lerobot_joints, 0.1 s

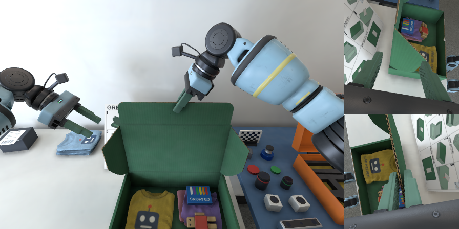R joints 110 14 -64 61 96 -89 -40, 600 -17 1169, 5 50 -86, 100 -3 5, 10. L joints 93 44 -54 69 116 -88 -67, 583 244 1111, 2 -77 -64, -100 2 -5, 59. Torso joints 469. Base. Head 0 31. Camera 162 0 1411, 85 0 -52, 0 -100 0
{"right_j1.pos": 109.9, "right_j2.pos": 13.5, "right_j3.pos": -64.0, "right_j4.pos": 61.4, "right_j5.pos": 96.3, "right_j6.pos": -89.2, "right_j7.pos": -39.8, "right_grip.pos": 9, "left_j1.pos": 92.6, "left_j2.pos": 44.3, "left_j3.pos": -53.8, "left_j4.pos": 69.3, "left_j5.pos": 116.0, "left_j6.pos": -88.0, "left_j7.pos": -67.0, "left_grip.pos": 53, "t1.pos": 468.8, "forward.pos": 0.0, "left.pos": 0.0, "turn_left.pos": 0.0, "pan.pos": 0.1, "tilt.pos": 31.5}

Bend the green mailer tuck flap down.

{"right_j1.pos": 108.9, "right_j2.pos": 13.8, "right_j3.pos": -64.1, "right_j4.pos": 62.1, "right_j5.pos": 95.8, "right_j6.pos": -88.6, "right_j7.pos": -39.8, "right_grip.pos": 9, "left_j1.pos": 92.6, "left_j2.pos": 44.4, "left_j3.pos": -53.8, "left_j4.pos": 69.4, "left_j5.pos": 116.0, "left_j6.pos": -88.0, "left_j7.pos": -66.9, "left_grip.pos": 53, "t1.pos": 468.8, "forward.pos": 0.0, "left.pos": 0.2, "turn_left.pos": 0.0, "pan.pos": 0.1, "tilt.pos": 31.6}
